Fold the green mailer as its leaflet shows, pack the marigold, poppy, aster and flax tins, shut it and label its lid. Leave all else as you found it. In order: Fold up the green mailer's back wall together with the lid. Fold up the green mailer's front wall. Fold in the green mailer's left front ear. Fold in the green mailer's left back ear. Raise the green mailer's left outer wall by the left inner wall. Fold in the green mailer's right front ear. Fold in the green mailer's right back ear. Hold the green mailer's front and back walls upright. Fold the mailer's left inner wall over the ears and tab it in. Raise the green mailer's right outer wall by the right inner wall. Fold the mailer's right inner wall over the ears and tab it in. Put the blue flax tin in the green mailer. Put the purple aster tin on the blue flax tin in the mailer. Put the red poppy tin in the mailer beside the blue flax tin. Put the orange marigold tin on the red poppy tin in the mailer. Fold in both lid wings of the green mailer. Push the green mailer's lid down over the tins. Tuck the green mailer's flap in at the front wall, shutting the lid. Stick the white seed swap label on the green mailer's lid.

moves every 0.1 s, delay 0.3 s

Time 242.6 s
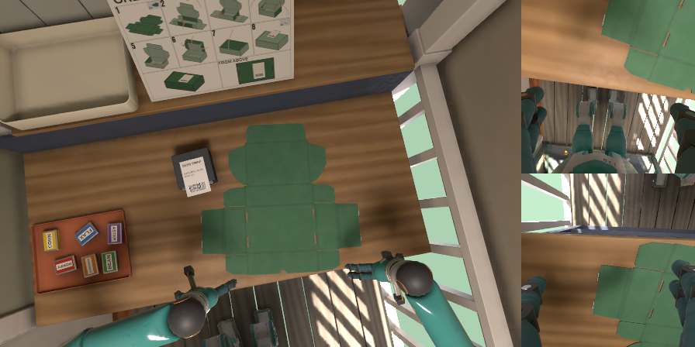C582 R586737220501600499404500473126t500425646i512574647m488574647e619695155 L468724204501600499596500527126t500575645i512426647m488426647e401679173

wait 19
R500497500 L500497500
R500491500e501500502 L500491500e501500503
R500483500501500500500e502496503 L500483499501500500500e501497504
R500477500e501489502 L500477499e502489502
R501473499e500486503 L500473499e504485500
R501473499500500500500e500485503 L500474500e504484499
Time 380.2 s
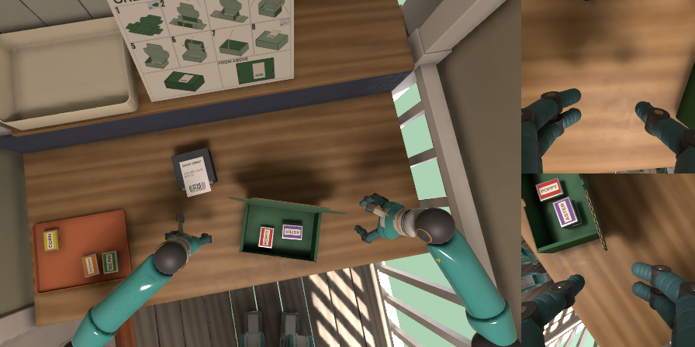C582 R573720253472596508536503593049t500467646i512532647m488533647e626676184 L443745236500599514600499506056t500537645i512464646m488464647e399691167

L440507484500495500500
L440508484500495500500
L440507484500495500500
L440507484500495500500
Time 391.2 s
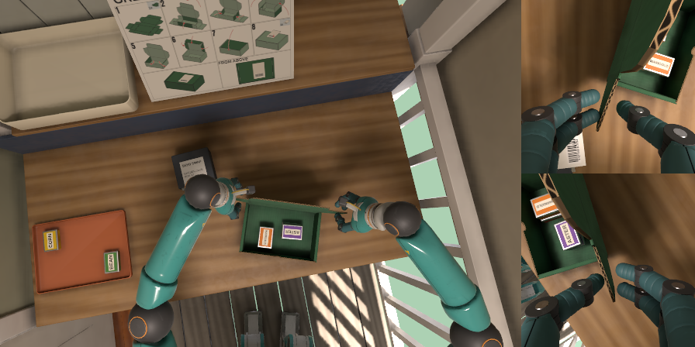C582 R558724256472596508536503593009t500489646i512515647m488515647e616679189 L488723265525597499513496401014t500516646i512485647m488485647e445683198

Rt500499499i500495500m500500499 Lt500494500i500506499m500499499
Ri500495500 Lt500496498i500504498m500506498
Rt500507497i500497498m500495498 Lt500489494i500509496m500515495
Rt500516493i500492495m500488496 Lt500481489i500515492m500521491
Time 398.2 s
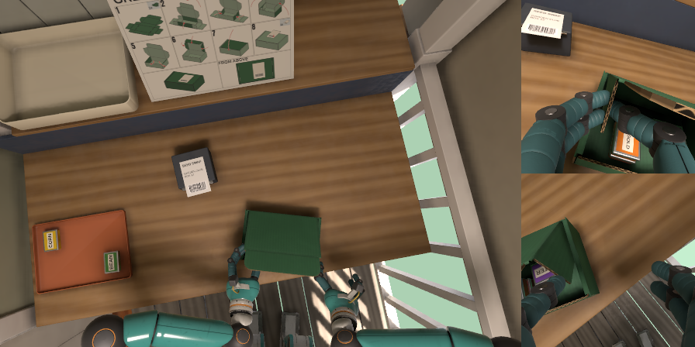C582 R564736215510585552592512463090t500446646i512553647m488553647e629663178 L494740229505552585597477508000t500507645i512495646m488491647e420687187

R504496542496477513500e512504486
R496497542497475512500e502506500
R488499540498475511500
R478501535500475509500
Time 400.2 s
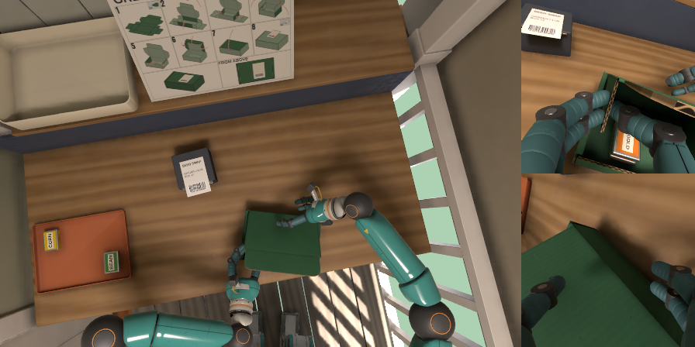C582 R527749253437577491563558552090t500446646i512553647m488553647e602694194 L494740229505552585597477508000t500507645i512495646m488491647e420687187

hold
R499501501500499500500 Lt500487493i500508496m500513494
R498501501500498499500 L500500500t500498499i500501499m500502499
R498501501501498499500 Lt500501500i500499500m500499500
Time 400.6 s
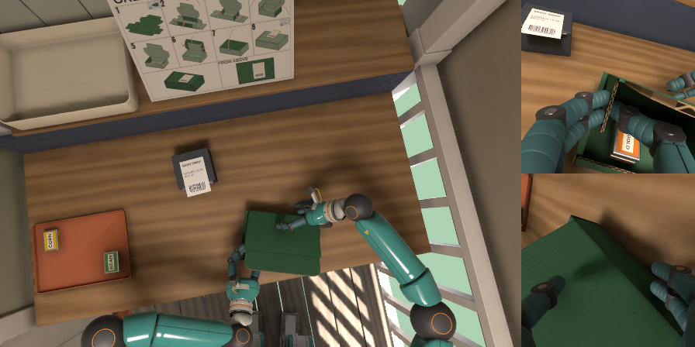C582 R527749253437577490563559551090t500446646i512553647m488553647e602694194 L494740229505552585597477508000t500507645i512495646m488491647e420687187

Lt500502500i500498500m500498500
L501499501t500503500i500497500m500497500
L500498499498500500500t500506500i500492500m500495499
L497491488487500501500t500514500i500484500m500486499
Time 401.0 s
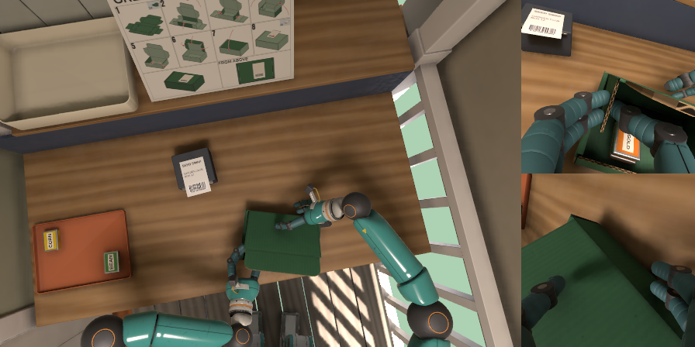C582 R526749253438577489562558553090t500446646i512553647m488553647e600694195 L493740229505552585597477508002t500509645i512493646m488488647e420687187

L493483477475500503500t500521500i500479500m500481498
L481486479471500504500t500526500i500476501m500472499
L462500493472500503500t500527500i500472501m500473500
R499502499500497499500t500501500 L456503501476500500500t500523500i500475500m500479500e464479464
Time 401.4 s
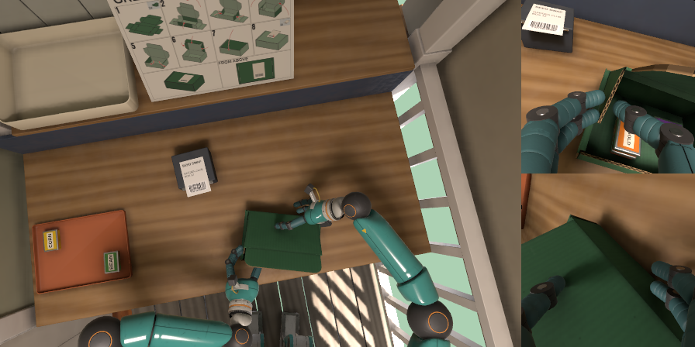C582 R526749253438577489562558553091t500445646i512553647m488553647e600694195 L492738225504563578597479511021t500519645i512483646m488479647e417679185

R499504497502494497500 L465494497480499496500m500489500
R499506496503492496500 L477487490483496493500
R500507495504491495500 L482485485484491492500
R500508496504492495500t500503500 L486487484486485491500
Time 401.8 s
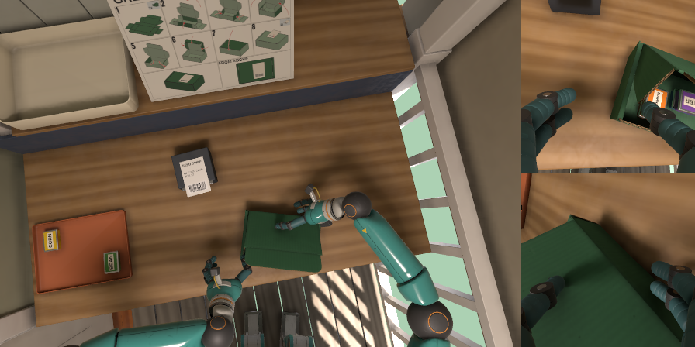C582 R526749253439578488561556556091t500445645i512553647m488553647e599694195 L476736220505589545597485519086t500552646i512450647m488449646e404669171

R500509497504494495500 L492490483488480492500
R500510497504495494500t500505501 L497493483489476493500
R499510497504496494500t500506501 L500494483490475494500
R499508497504497495500t500507501 L501495484491475494500
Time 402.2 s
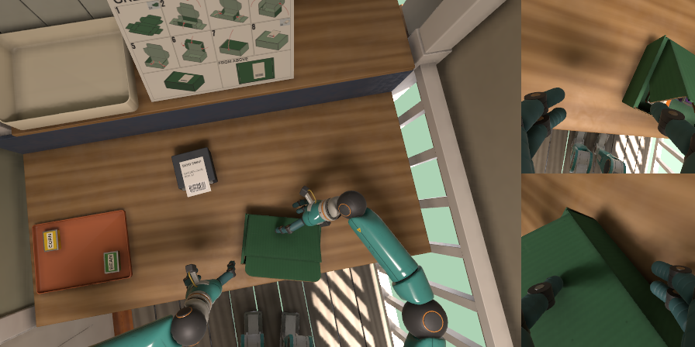C582 R526751251445582485557550565093t500443645i512553647m488553647e596693196 L471730213510596528588479542090t500554646i512447646m488447646e399665163

Rt500508501 L501496484492475494500
L514497486494476496500e506495508
Rt500508501 L535499489496479498500e525495530
R501504501e500497500 L551501491497481500500e539495544
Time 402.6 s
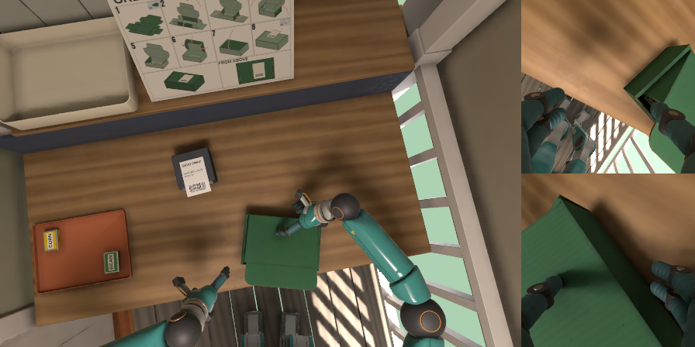C582 R526754250450586487557544569093t500443645i512553647m488553647e596693196 L471728206510598519567479571090t500554646i512447646m488447646e398664162

L555502492498481500500e548495546
Rt500508500 L554501492498481500500e552495541
L554502491498482500500e557497537
L553507491498483500500e558498531
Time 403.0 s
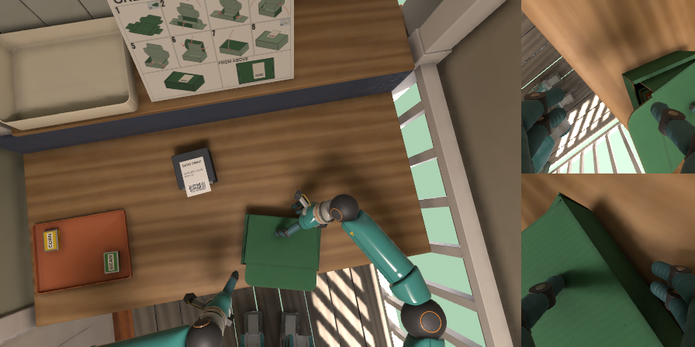C582 R526754250450586487557544569091t500445646i512553647m488553647e596692196 L487728201507598516541483589090t500554646i512447646m488447646e413662178

L551515489498485499500
Rt500504501 L545523488499490499500
L537534487
Rt500503501 L525531489
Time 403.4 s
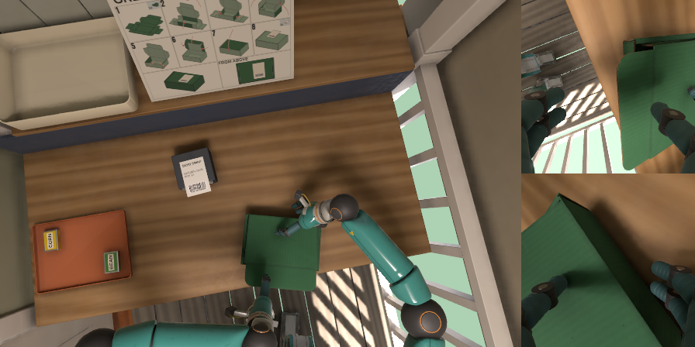C582 R526754250450586487557544569088t500448645i512553647m488553647e596692196 L513731196502599514514486598090t500554645i512447646m488447646e438662192

Rt500502500 L511515494
hold
Rt500499500
Rt500497500 L499501500500500500500t500499500
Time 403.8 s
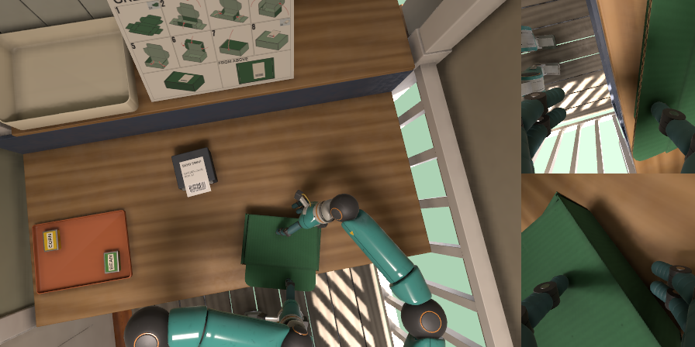C582 R526755250451586487557544569086t500450646i512553647m488553647e596692196 L524742192501599514510486599090t500555645i512447646m488447646e451668197

Rt500496500 L500501500
hold
L500505500
L500513501
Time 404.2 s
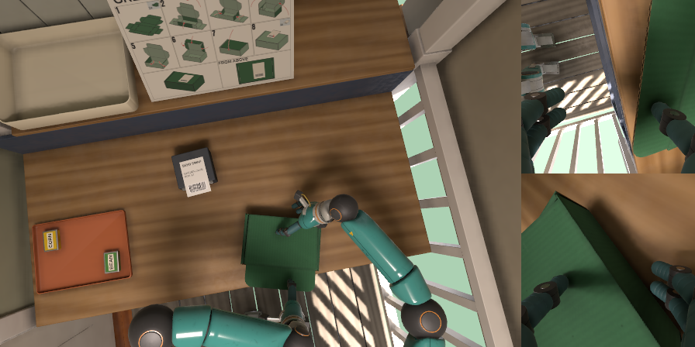C582 R526755250451586487558543570088t500448646i512553647m488553647e596692196 L524742192501599514510486598090t500555645i512447646m488447646e451668197

R500500500 L500518501
L500519501t500499500
L500522501
L500525502498500500500e502513502
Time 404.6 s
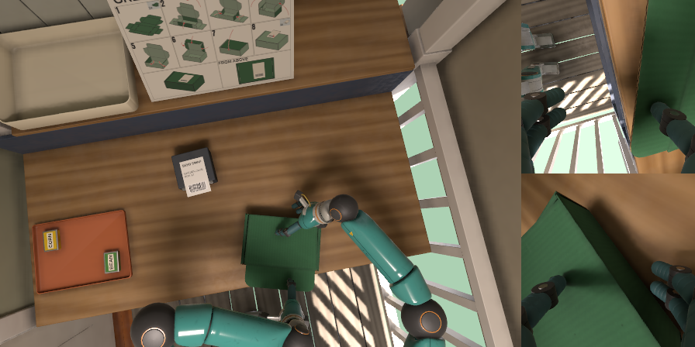C582 R526754250451586487558543570090t500446646i512553647m488553647e596692196 L524746192501599514510486598089t500554645i512447646m488447646e452671198

L500524505
R500500500 L500521509498500500500t500501501
L500526507495500501500
L500530501494500501500t500502501
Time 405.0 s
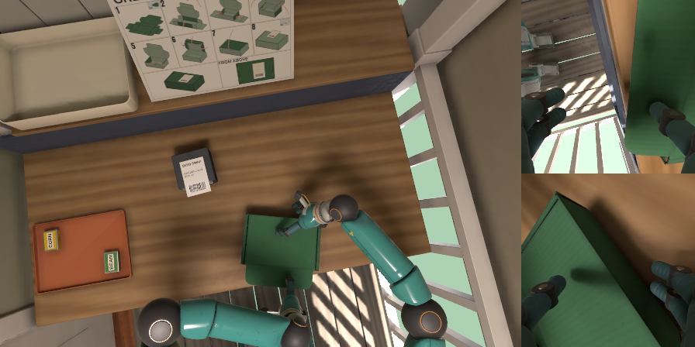C582 R526754250451586487558543570090t500446646i512553647m488553647e596692196 L524756194502599514510486599088t500552645i512447646m488447646e453676199

R501499502499501501500 L500520499
R500496501497501503500 L499499500500500500500t500505500
R501494502496503504500m500498500 L500484504503500499500
R501493502496504505500m500496500 L501477508505500499500t500506500
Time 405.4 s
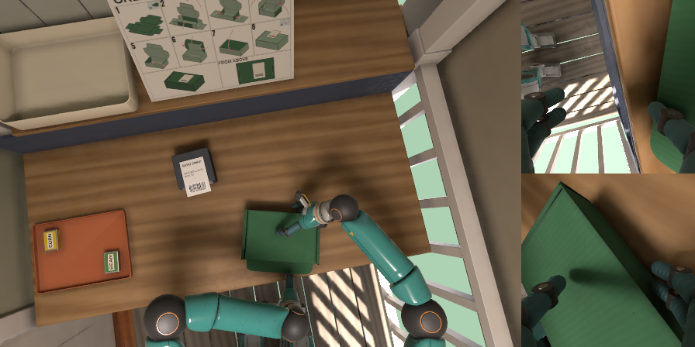C582 R526754251450586487558544569090t500446646i512553647m488555647e596692196 L524765194501600509510491599087t500551646i512447646m488447646e454682199

R500493502496506505500m500493501 L501476510506500499500t500507499
R500493503496508505500m500493501 L501477511507500499500
R500494503496508505500m500493501 L501481513
R501496502497507503500m500494500 L502487516t500501500e499490499
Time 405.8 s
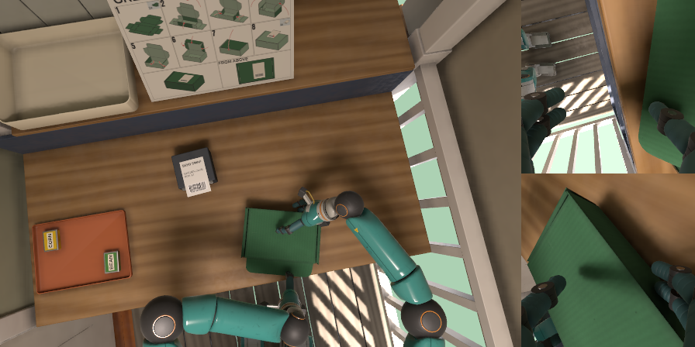C582 R526751252444582486558551563091t500446646i512553647m488557646e597693196 L525756196502599516510484598090t500554646i512447646m488447646e453677199

R500499501 L502490518495500501500t500499500e500493499
R500501500500499500500 L500491519488499502500t500498500
R499502498502495498500 L496492516487499502500t500499500
R499506496502493496500 L489497508493500501500t500503500
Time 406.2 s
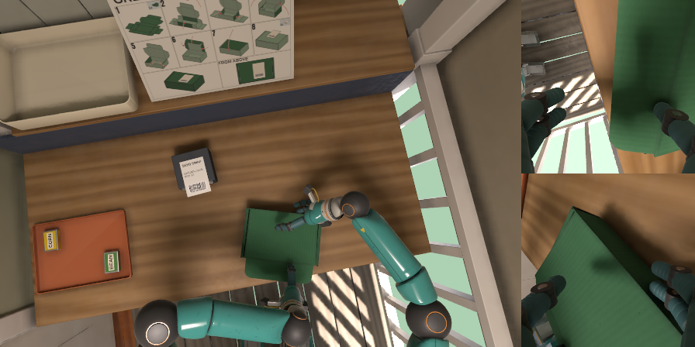C582 R526749253439578488561556555089t500446646i512553647m488552647e599693195 L525749204501599515510485598089t500553646i512447646m488447646e452673198

R499508495503493495500m500496500 L485502502502500500500t500507500
R499509495503494495500 L485508498510500499500t500508500
R499508496503495496500 L488511497515500498500t500509499
R499507496503496496500 L491513497516499498500t500509499
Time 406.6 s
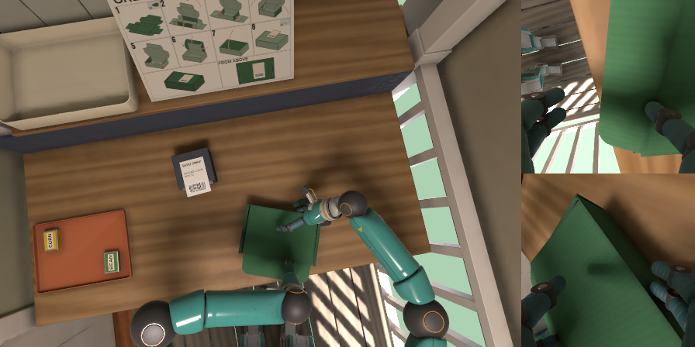C582 R526751252445582486558550564089t500446646i512553647m488552646e597693196 L521748206501600510510490599085t500549646i512447646m488447646e448673198

R499506497502497497500m500498501 L495510498512499499500t500508499
hold
Rm500498501
hold
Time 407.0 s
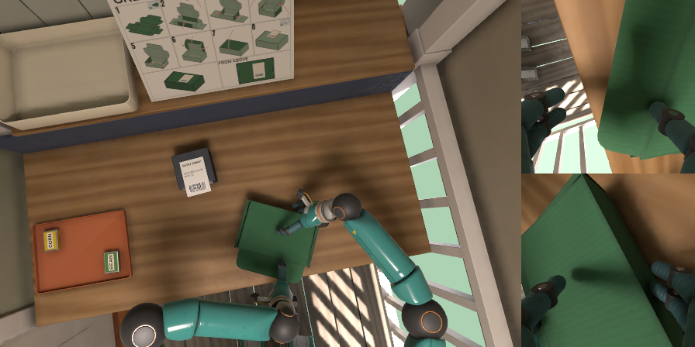C582 R526753251449585487557545569089t500446646i512553647m488552646e596692196 L518752205503596528510472595090t500554645i512447646m488447646e445673197

hold
R499502501500504499500 L498497497499504500500
R499502503500509499500 L496493494498509500500e490493497
R499501505500511499500 L496491491497511500500e490490496
R499501504500510500500 L496493489495510501500t500497500
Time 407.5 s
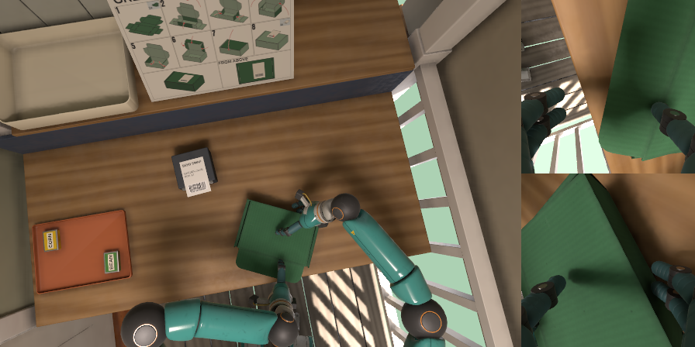C582 R526754251450586488559544568090t500446646i512553647m488553647e596692196 L518752205503596528512472595092t500557645i512447646m488447646e445673197

R499500503501506500500m500499500 L498498485493506502500t500496500
R500502501m500501500 L499506481491502503500t500496500
L501515486493500502500t500497501
L501523496496500501500t500497501
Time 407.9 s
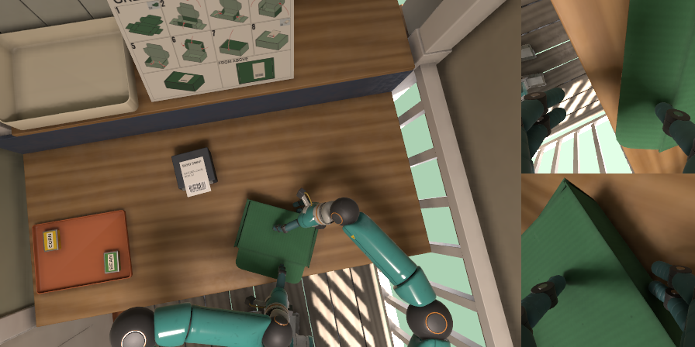C582 R526755252449586495568543560089t500446646i512553647m488551647e599691196 L516749200505598521525478594093t500557645i512447646m488447646e442670196

L502526503
L502524507501500500500
Rm500501500 L501523504504500499500e504512502
L499524499505500498500t500499500
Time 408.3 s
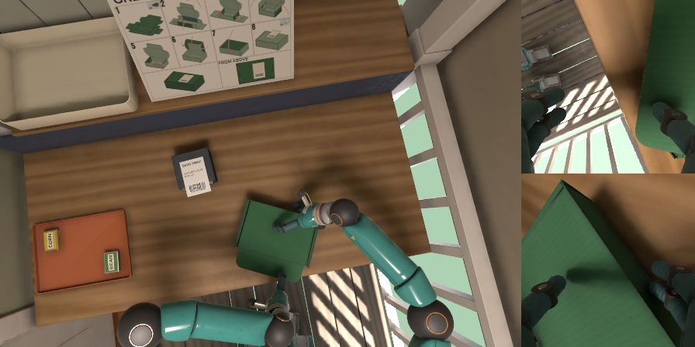C582 R526755253449586496568543560089t500446646i512553647m488552647e599691196 L517757197504599514526485596090t500554646i512447646m488447646e444676197

L499524497505500498500
L499521497504499499500
L499513499t500503500
L500504501500500500500t500505500
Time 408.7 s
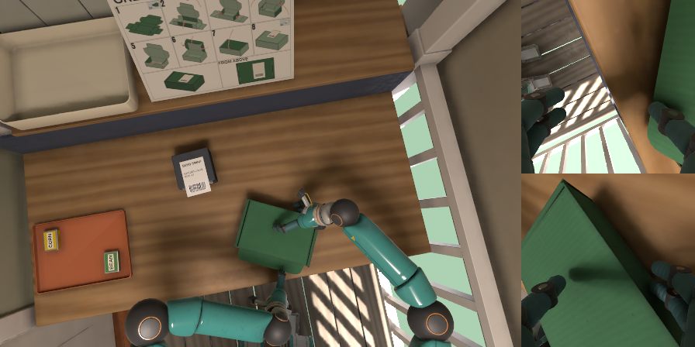C582 R526755252449586496568543560090t500446646i512553647m488553647e599691195 L517766197506597522525477594086t500551645i512447646m488447646e445682198

hold
Rm500498500 Lt500505500
L500499502t500505500
R500499501499500501500m500497500 L501497504501499500500t500505500
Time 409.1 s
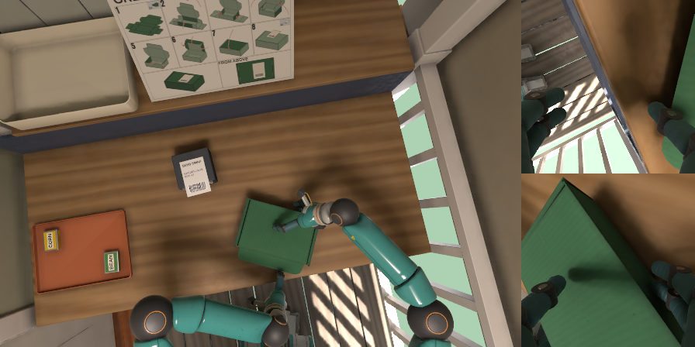C582 R526755253449586496568543560091t500446646i512553647m488555647e599691196 L517770196506597524525476594088t500552646i512447646m488447646e445684198

R501496502498501503500 L502493506502499500500
R501495502497502504500m500495500 L502488507t500505499
R500495501497503504500m500493500 L502484508t500506499
R499494501497504504500m500491500 L502481509e498484499
R500494501497505504500m500489501 L503478510e499482498
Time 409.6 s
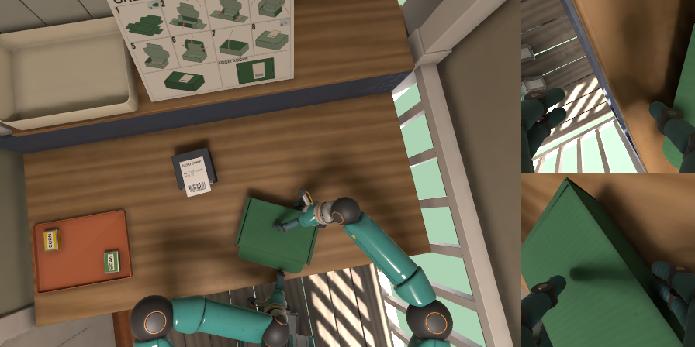C582 R526753254447584494567546558092t500446646i512553647m488558646e599692195 L517767197506597525524475594088t500552646i512447646m488447646e446683198

R500494501497506505500m500487501 L504478511500500500500t500508499e498484498
R499494501497506504500m500486501 L503481510499500500500e498487498
Rm500485501 L502489507t500509498
R498498499499501501500m500485501
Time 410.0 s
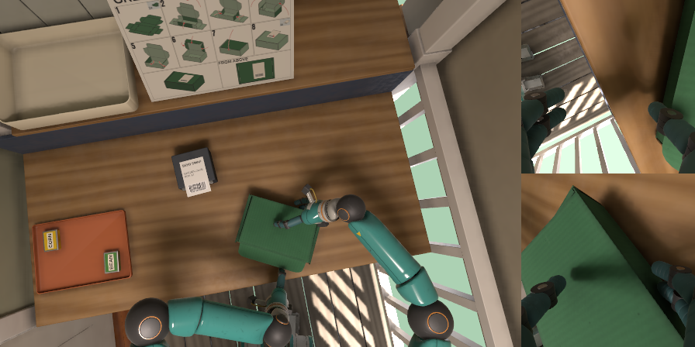C582 R526751255442581495568551553093t500446646i512553647m488560645e601692195 L518760200506597525525474594087t500552646i512447646m488447646e445676197

Rm500486501
hold
hold
R499497501499504502500 L501494506499500500500t500503500
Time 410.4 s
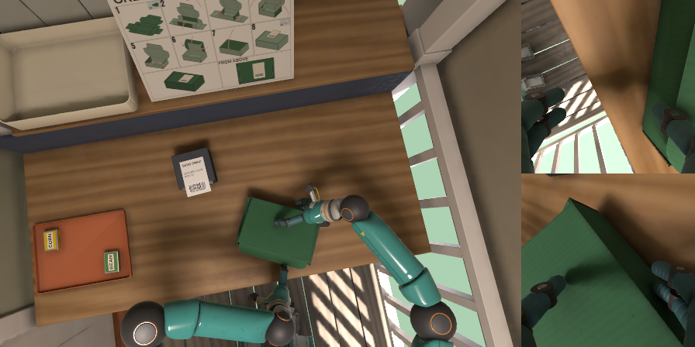C582 R526751255440580496568554549090t500446646i512553647m488553646e601693195 L518757202506597524524476594092t500556645i512447646m488447646e445675197

R500496503498506503500m500491501 L501488511498500500500
R500496503498507503500m500492501 L502486513496500501500t500502500
R500496502498506503500 L503488514494500502500
Rm500494501 L503489516491500503500t500502500
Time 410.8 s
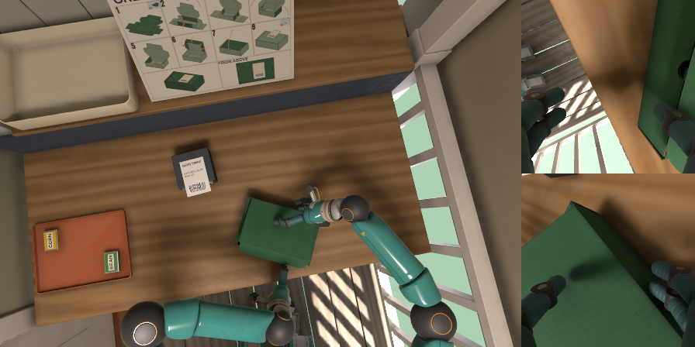C582 R526750256438579497569556546089t500446646i512553647m488551646e602693194 L518755203506597523525477594092t500556645i512447646m488447646e444674197

R499499499500500500500 L502491517489500503500
R498502497501495497500m500496500 L498494512492500502500t500502500
R497504496502491495500 L493497506
R497505496502491495500m500498500 L491500502504500499500
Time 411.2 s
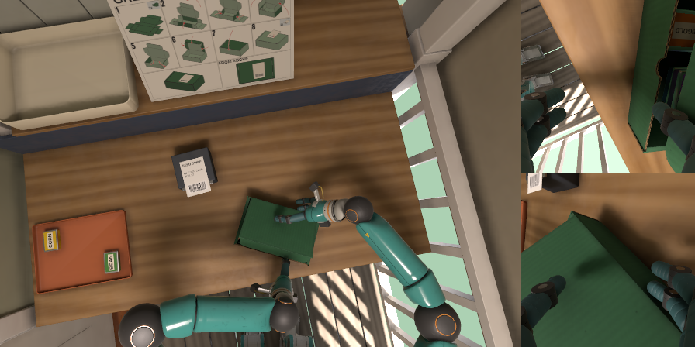C582 R527749257436577500570558541088t500446646i512553647m488550647e604693194 L519750208503599512525488596091t500555645i512447646m488447646e446672197

R498506496502493496500m500499500 L492503500510500497500
R499506496502495497500m500501500 L494505498512499497500
R500505497501496497500m500502500 L496504498511500497500
Rm500503500 L499502499506500498500
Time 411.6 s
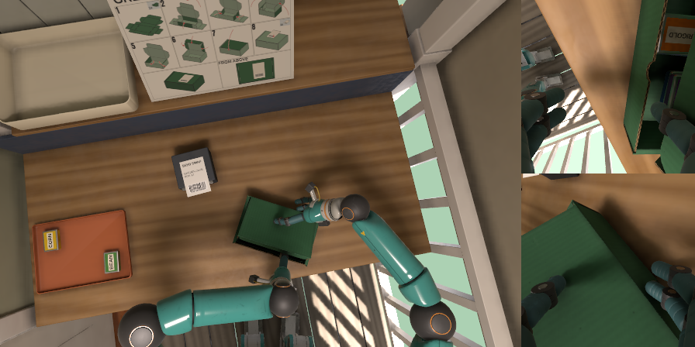C582 R526750256441580495568553550087t500446646i512553647m488548647e600692195 L517750210503599511526489596090t500554646i512447646m488447646e442672196

R500503498t500501499m500503499
R500503499501499499500
Rm500502500
L500499501501500500500
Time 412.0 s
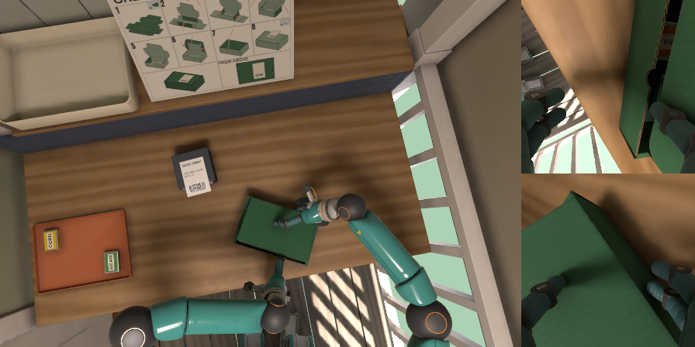C582 R526751255443582494567551554089t500445646i512553647m488550647e599692195 L515752209506597523525476594089t500554646i512447646m488447646e440673195

R499503498501499498500m500501500 L497500501502502500500
R498505498502500497500t500503501 L494500501502503499500
R497505498502499497500 L494500501502502499500t500504499e493495497
R498505499502498497500 L495500501502501499500e496496498
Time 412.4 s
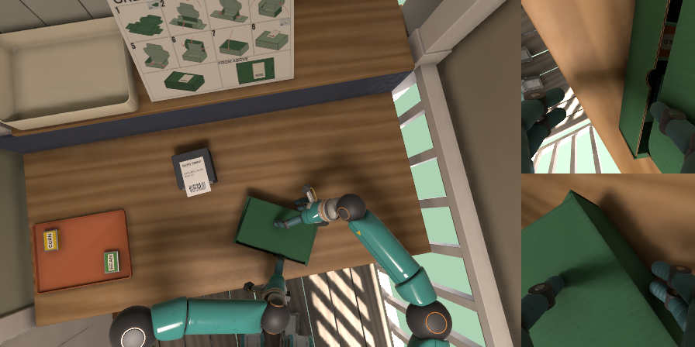C582 R526752255443582494567550554091t500444645i512553647m488553647e599692195 L515752209506597524525475594089t500554646i512447646m488447646e440673195

R498505499502499497500 L496501499503500499500t500505499
R499506499502499497500 L495502497504500499500
R499503499502499497500t500503501 L495499496504500499500
R499505499502499497500 L494499495
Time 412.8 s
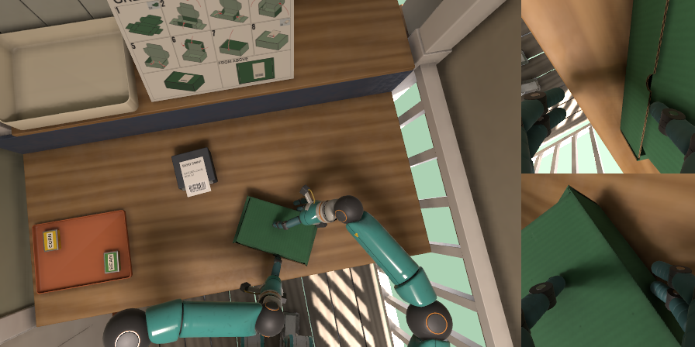C582 R525753254446584495569547556091t500445645i512553647m488553646e599692196 L513753209508596527527472592090t500554645i512447646m488447646e437672194

L496499496501500500500t500498500
Lt500497501
R499502500500500499500 Lt500497501
hold
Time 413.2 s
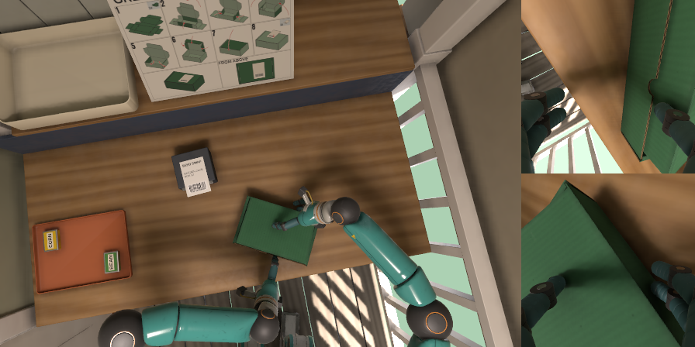C582 R525754254448586496569544558090t500446646i512553647m488553646e599692196 L510752207509595531527468591093t500558645i512447646m488447646e435672193

L500499501499500500500
R499504500502500498500 L497493500496500501500
R498506500503499496500 L494486501493500502500
R498506500502500495500 L494483506491500503500
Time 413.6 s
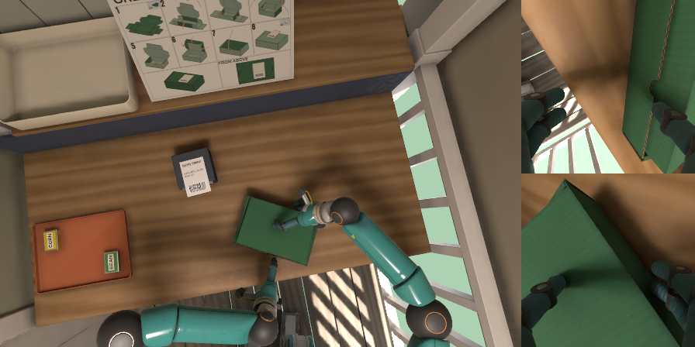C582 R525754254449586496569544557090t500446646i512553647m488553646e598692196 L510752207509595531527468591090t500555646i512447646m488447646e435672193

R498505500502501496500 L497485513489499503500
R498503501502501497500 L502493518489500503500
Rt500502500 L504505518490500503500
R499503501501501498500 L503516512494500502500
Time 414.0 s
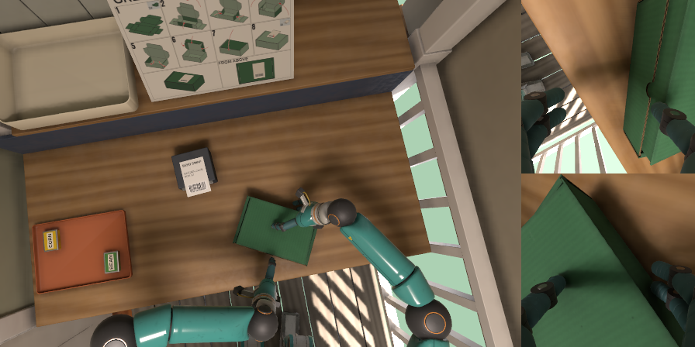C582 R525756254453588499571539559090t500446646i512553647m488553646e597691196 L508746210505598518527481594090t500555646i512447646m488447646e434668192

R499503500502501498500 L501521504498500501500
L500517500
Rt500502500 L499512500
Rt500499500 L500506500
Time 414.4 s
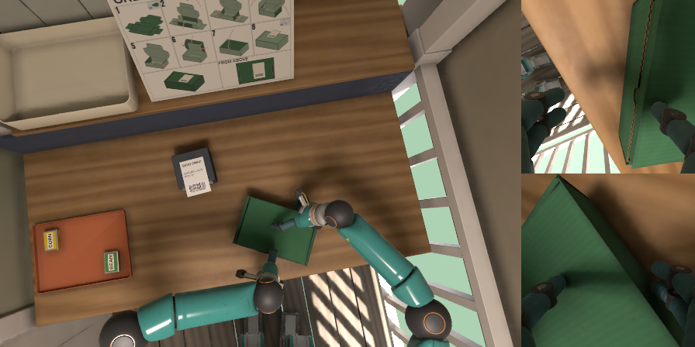C582 R525756254454589500572537559090t500446646i512553647m488553646e597690196 L510750215503600508528491596090t500554646i512447646m488447646e438672195

Lt500499500
Rt500498500 L500502500
hold
R500497501t500504500i500496500m500495500 L500497500t500496500i500505500m500505500e500494499
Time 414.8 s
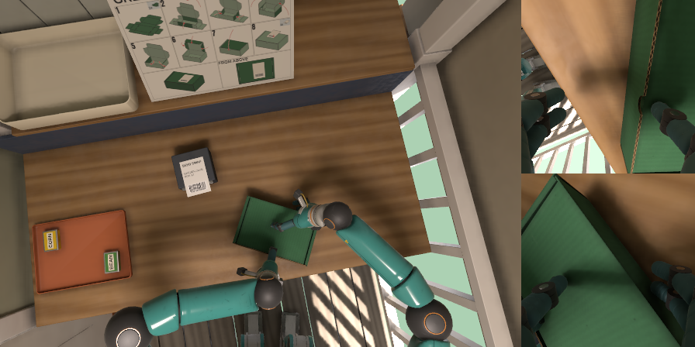C582 R525756254455589501573536559089t500447646i512553647m488553646e597690196 L510753215503600509528490596090t500554646i512447646m488447646e438673195

R501479504t500505500 L499474500t500488500i500513500m500512500
R502460507500501499500i500495500m500495500 L498451502498498499500m500512500
R507453504499504498500i500495500m500495500 L490453507494490493500t500492500i500512500m500512500
R513458499498509497500t500501500i500495500m500495500e510467496 L481469514490481486500t500495500i500512500m500512500
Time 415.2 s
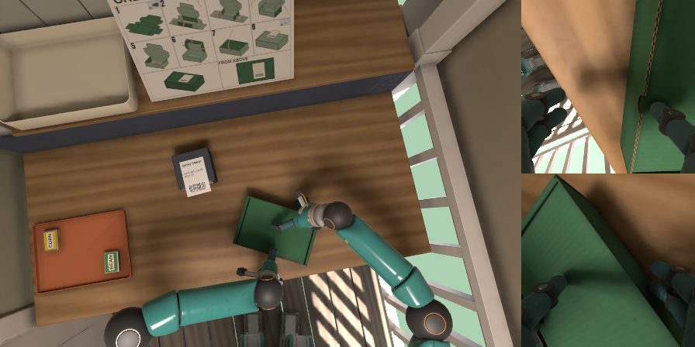C582 R525750255455589501573535559082t500450646i512550647m488549646e597688196 L509746215503600509528491596075t500547646i512455646m488455646e437670194

R520473490497517494500t500502500i500495500m500495500e522467491 L475486518488477483500t500496500i500510500m500510500
R527488482497524491500t500503500i500495500m500495500 L474496519487477482500t500493500i500505500m500505500
R530497477496526491500t500503500i500495500m500495500 L475500518487476482500t500498500
R530498477496527491500t500503500i500495500m500495500 L476500518487476482500t500490499i500507499m500507499
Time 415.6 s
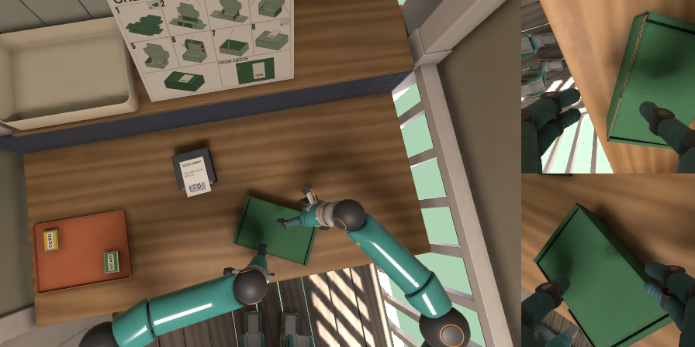C582 R532735253463593507585531542075t500452646i512544647m488544646e602674194 L501734221523597497499503600055t500540646i512468646m488468647e425667188

R530500477496528490500t500503500i500495500m500495500 L475501518487476482500t500495500i500502500m500502500
R529501477496528490500t500504500i500495500m500495500 L474501518488476482500t500495500
R529501477496527491500t500504500i500495500m500495500 L475501517488476482500t500494499i500504500m500504500
R528500479496526491500t500505500i500495500m500495500e506482491 L476501517488476482500t500499500i500499500m500499500
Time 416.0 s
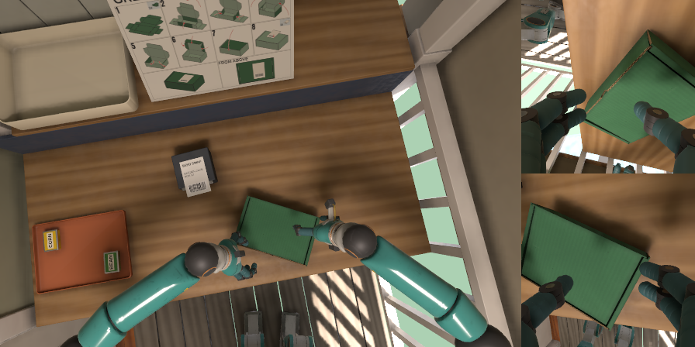C582 R544735245479597514598520508067t500455646i512539647m488539646e613663188 L493734227547588493471523593044t500532645i512472646m488471646e411674180

R518500488497516494500t500505500i500495500m500495500e501488495 L476501517487476482500
Rt500505500i500495500m500495500 L476501517487475482500
Rt500505500i500495500m500495500 L476502517488476482500
Rt500505500i500495500m500495500 L476501516488476482500
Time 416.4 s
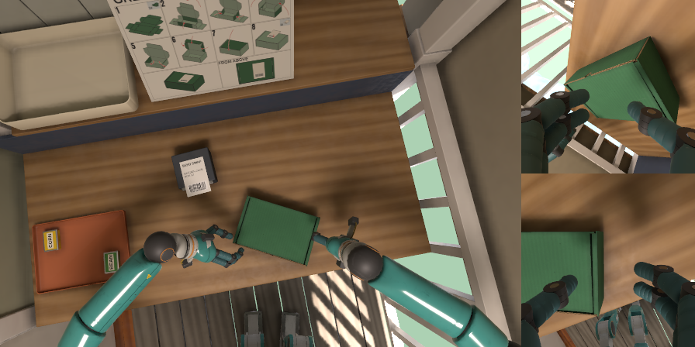C582 R556735236496599515596508473054t500461646i512533647m488533646e616656184 L481733236573568501449554567042t500530645i512471646m488471646e403680172

Rt500505500i500495500m500495500 L477501516488476482500
Rt500505500i500495500m500495500 L477501516488476482500
R500500500500501500500t500506500i500495500m500495500 L477501516487476482500
Rt500506500i500495500m500495500 L478500516487476482500
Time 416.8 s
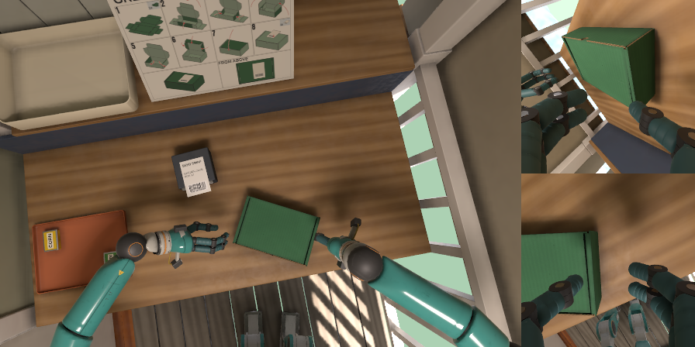C582 R556735237496599515596508473044t500466646i512528647m488528646e616656184 L472733243585550517447575539043t500531645i512470646m488470646e397686165

Rt500506500i500495500m500495500 L478500516488476482500
Rt500506500i500495500m500495500 L478501516488475482500
Rt500506500i500495500m500495500 L478501516488475482500
Rt500506500i500494500m500495500 L479502516488476482500e494507489
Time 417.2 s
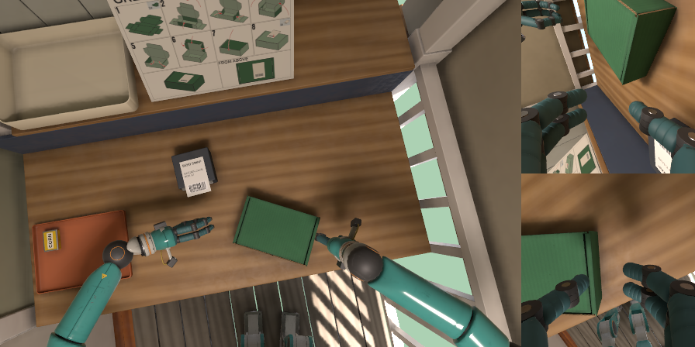C582 R556735237496599515596508472030t500474646i512521647m488521646e616656184 L460733252584531544465594501044t500531645i512470646m488470646e393690158

Rt500506500i500495500m500495500 L480507516488476482500
Rt500506500i500494500m500495500 L481515516488477483500
Rt500506500i500494500m500495500 L486535511492484488500
Rt500506500i500494500m500495500 L493550505496491493500
